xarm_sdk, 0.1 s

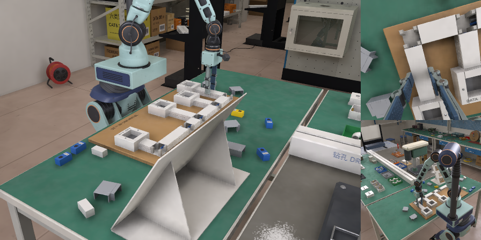R 339 174 54, 0 0 -100, 0 -100 0, 39. Base. Camera 976 -1149 613, -46 77 -45, 85 52 2
arm.set_servo_cartesian([338.8, 174.2, 53.7, 179.8, -0.1, 0.1])
arm.set_gripper_position(239)
base.move(0.0, 0.0, 0.0)

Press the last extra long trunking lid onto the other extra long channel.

arm.set_servo_cartesian([339.8, 174.2, 56.7, 179.8, 0.0, 0.1])
arm.set_gripper_position(443)
base.move(-0.2, -0.2, 0.0)
